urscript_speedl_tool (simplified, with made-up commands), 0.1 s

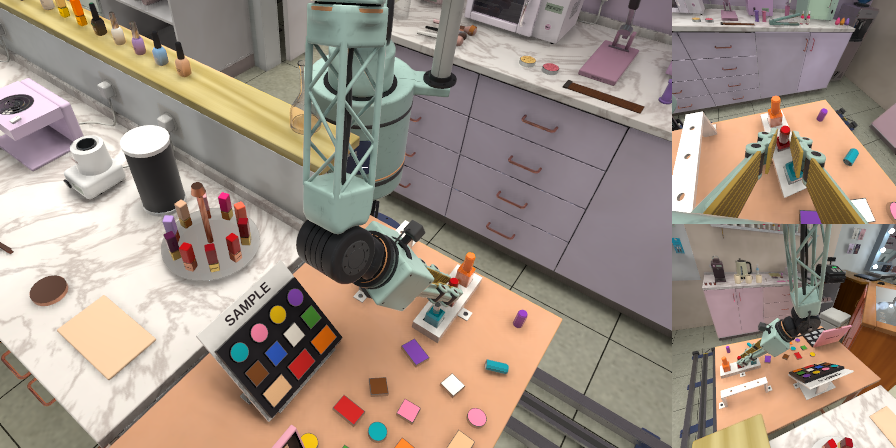R 219 783 582, 63 71 32, 45 0 -89, 27. Base. Camera 854, 1 72 69, 100 -1 0

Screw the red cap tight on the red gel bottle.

speedl(in_tool([0.022, 0.000, 0.009, -0.05, -0.62, -0.05]), a=5)
rq_move(216)
set_base([0.000, 0.000, 0.00])
